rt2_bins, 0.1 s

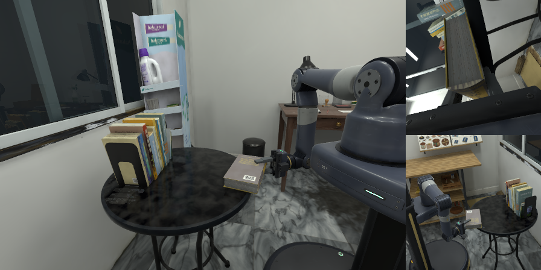R 207 -295 21, 100 -2 -1, -1 1 -100, 39. Base. Camera 589 306 390, -24 -92 -31, -96 26 -4

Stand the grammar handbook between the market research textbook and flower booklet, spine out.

0 128 128 131 128 129 129 198 128 128 128
